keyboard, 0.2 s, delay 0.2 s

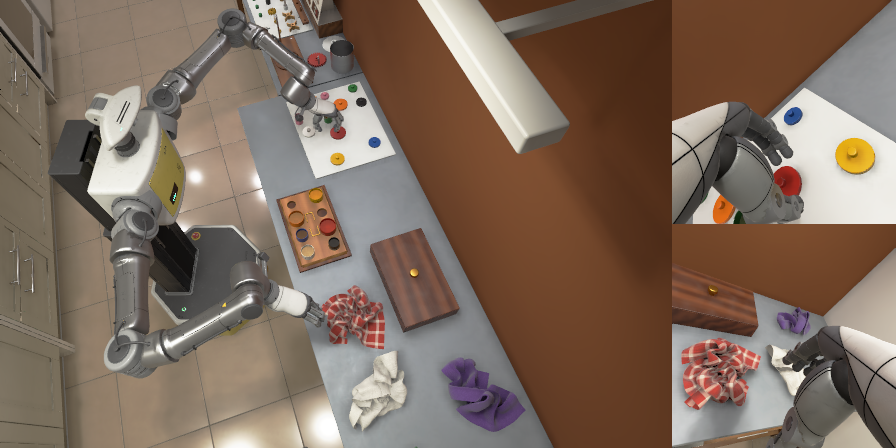R -144 1250 377, 0 100 0, 96 0 -27, 104, tips 9 -10 133, 25 112 135, 7 113 135, -11 113 131. L -79 1405 1146, 0 100 0, -99 0 -15, 44, tips 14 -21 134, 26 -80 135, 7 -81 135, -11 -44 71. Base. Camera 2366, -3 89 46, 100 3 0

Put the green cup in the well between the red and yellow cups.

L> a2 f3 w44 q1
